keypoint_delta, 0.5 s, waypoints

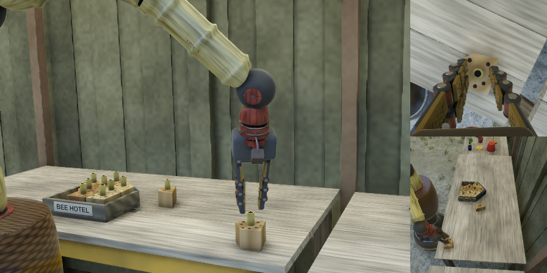R 97 307 1048, -2 94 33, 100 0 3, 32. Camera 416, 0 15 99, 100 3 0

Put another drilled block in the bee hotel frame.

R500528501501500498501500498
